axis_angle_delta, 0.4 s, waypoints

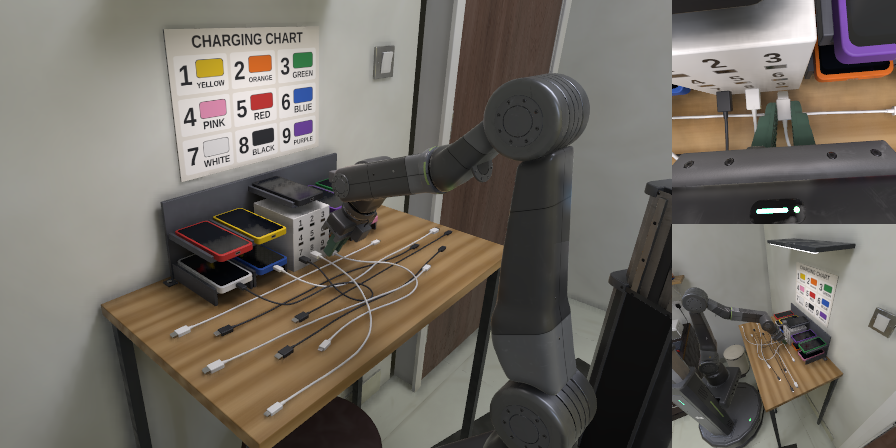R 220 -500 889, 23 -44 -87, -88 -47 0, 15. Camera 550 414 1384, -31 -86 -41, -94 34 2

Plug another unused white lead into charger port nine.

position: 0.7 -1.3 0.1; gripper: 0.0
